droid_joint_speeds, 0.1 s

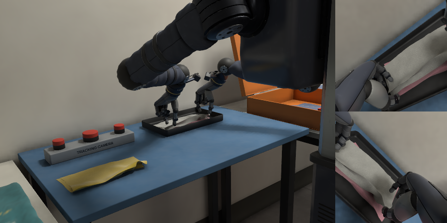R joints 32 23 -36 87 24 -66 20, 614 -151 50, 0 1 -100, 97 24 1, 23, tips 15 20 124, 15 73 125, 6 44 74, -10 40 66, -21 39 60. L joints 61 18 -84 80 32 -73 76, 593 42 42, -9 0 -100, -99 -12 9, 19, tips 15 -23 125, 15 -71 125, 6 -44 75, -10 -40 66, -21 -39 60. Torso joints 753. Base. Camera -507 734 441, 82 -51 -26, -54 -84 -6

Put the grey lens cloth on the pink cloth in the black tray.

[-0.05, -0.04, -0.02, -0.13, -0.05, 0.15, -0.02, 0.76, 0.000, 0.000, 0.000, 0.000, 0.000, 0.000, 0.000, 0.000, 0.000, 0.000, 0.000, 0.000, 0.000, 0.000, 0.000, -0.09, -0.04, -0.02, -0.12, -0.08, 0.12, 0.01, 0.80, 0.000, 0.000, 0.000, 0.000, 0.000, 0.000, 0.000, 0.000, 0.000, 0.000, 0.000, 0.000, 0.000, 0.000, 0.000, 0.000, 0.000, 0.000, 0.00]
